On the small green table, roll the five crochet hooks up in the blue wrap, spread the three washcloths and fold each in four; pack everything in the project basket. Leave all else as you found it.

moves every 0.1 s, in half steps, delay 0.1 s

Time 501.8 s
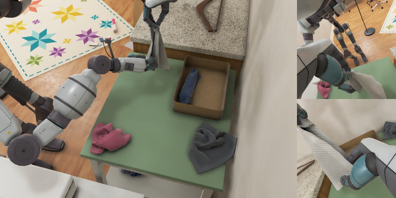C550 R497731504542547578588500452020t522538653i530578654m506579655e380745393 L508682510500600501600500494000t525449652i529429655m506436652e449625570

Rt500504499i500497499m500498499
R504500498t500501500i500499500m500498500
R505500497t500504500i500496500m500495500
hold
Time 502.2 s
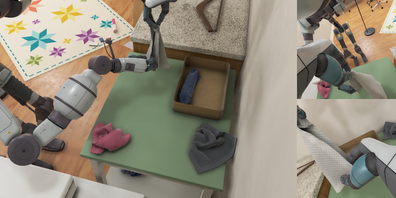C550 R498731503542547578588500452016t522540653i530576654m506577654e380745393 L508682510500600501600500494000t525449652i529429655m506436652e449625570

R504500498t500504500i500496500m500495500
R505500497t499500500i500499500m500499500
R505500497t500506498i500496499m500498499
R504500498t501512496i500492497m500496498
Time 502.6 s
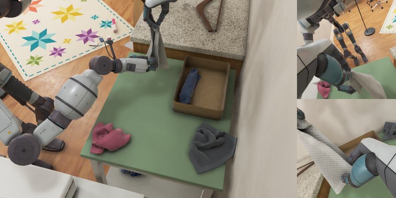C550 R499731503542547578588500452009t521543653i530573654m506573654e381745393 L508682510500600501600500494000t525449652i529429655m506436652e449625570

R504500498t502515495i500490497m500495498
hold
hold
Rt501512496
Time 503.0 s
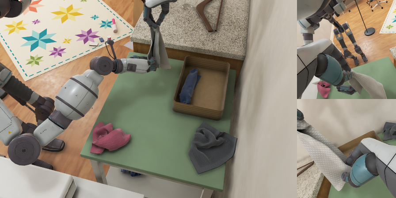C550 R500731503542547578588500452001t522548652i530569654m506569653e381745393 L508682510500600501600500494000t525449652i529429655m506436652e449625570

Rm501497499
hold
Ri499492497
Rt501512496
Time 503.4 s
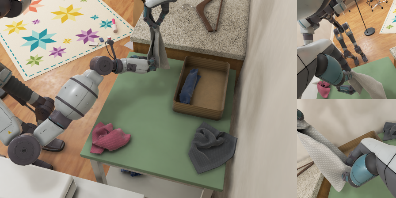C550 R500731503542547578588500452001t522548652i530570654m506569653e381745393 L508682510500600501600500494000t525449652i529429655m506436652e449625570

hold
hold
hold
hold
